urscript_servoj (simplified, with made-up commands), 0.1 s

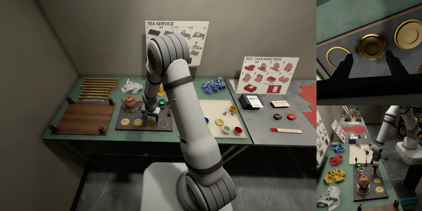R joints -27 43 116 0 22 42, 477 208 65, -1 -1 -100, 26 96 -1, 68. Torso joints 581. Base. Camera -1 152 806, 63 1 -78, 2 -100 0
servoj([-0.4640, 0.7429, 2.0279, -0.0052, 0.3782, 0.7368])
rq_move(98)
set_torso([0.581])
set_base([0.000, 0.000, 0.0000])

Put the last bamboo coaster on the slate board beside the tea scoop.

servoj([-0.3914, 0.6604, 2.0801, -0.0067, 0.4111, 0.6661])
rq_move(91)
